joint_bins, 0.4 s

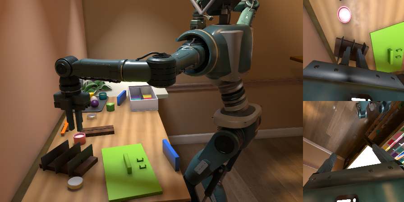R joints -1 121 29 124 -49 93 -136, 296 -293 1160, 0 0 -100, 0 100 0, 110. L joints 93 104 -92 86 -90 91 -89, 275 644 965, 0 -1 -100, -95 -32 0, 20. Torso joints 397. Base. Camera -430 1154 1332, 57 -76 -32, -81 -59 -2

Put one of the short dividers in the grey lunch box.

128 128 128 128 128 128 128 255 118 118 123 73 135 115 73 47 128 128 128 128
